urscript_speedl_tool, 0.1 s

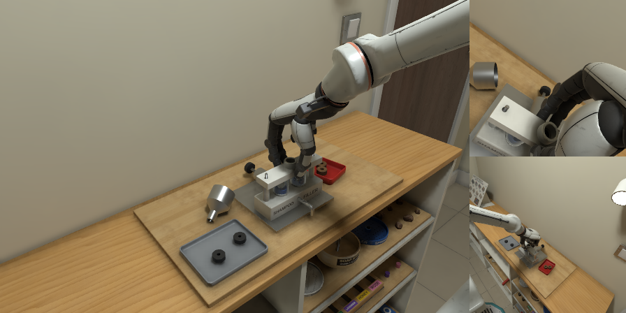R 109 450 694, 0 100 0, -58 0 81, 34, tips 22 38 177, 34 93 178, 9 94 178, -14 61 79, -31 59 72. Base. Camera 577, -2 52 85, 100 4 0

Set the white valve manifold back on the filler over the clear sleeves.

speedl(in_tool([0.000, 0.001, 0.005, 0.00, 0.00, 0.00]), a=5)
rq_move(207)
set_thumb([-0.033, -0.262, 0.071])
set_index([0.022, 0.138, 0.041])
set_middle([0.011, 0.095, 0.036])
set_ring([0.000, 0.000, 0.000])
set_little([0.000, 0.000, 0.000])
set_base([0.000, 0.000, 0.00])
